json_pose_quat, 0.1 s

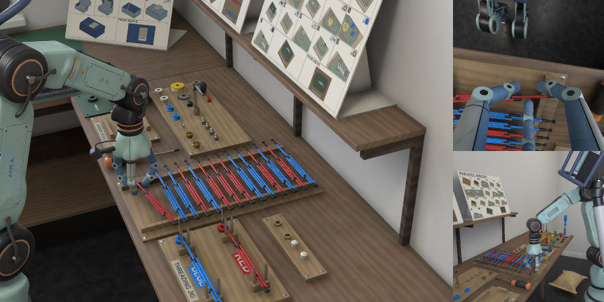R 318 187 30, -4 -1 -100, 35 94 -2, 32, tips 0 -24 146, 20 12 147, -21 12 146. Base. Camera 73 -1149 952, 29 80 -53, 93 -36 -4
{"arm": {"position": [0.318, 0.187, 0.030], "rotation": [0.019, -0.180, -0.983, 0.007], "gripper": 0.032, "thumb": [0.000, -0.024, 0.146], "index": [0.020, 0.012, 0.147], "middle": [-0.021, 0.012, 0.146]}, "base": [0.000, 0.000, 0.000]}

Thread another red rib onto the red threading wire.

{"arm": {"position": [0.327, 0.167, 0.025], "rotation": [0.005, -0.163, -0.987, 0.003], "gripper": 0.031, "index": [0.021, 0.011, 0.146]}}
